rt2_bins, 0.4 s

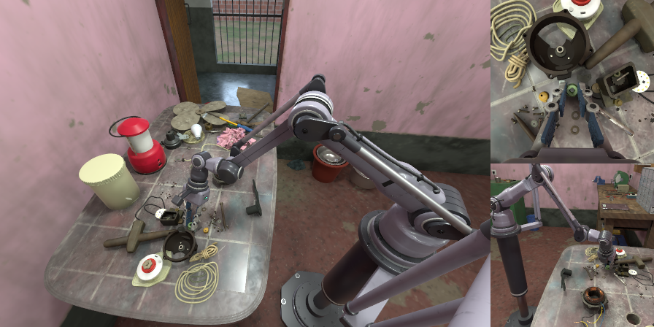R 450 365 747, -17 43 -88, 93 37 0, 20. Camera 64 430 1388, 55 -43 -71, -62 -79 0

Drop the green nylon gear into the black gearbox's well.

0 128 128 136 128 128 128 231
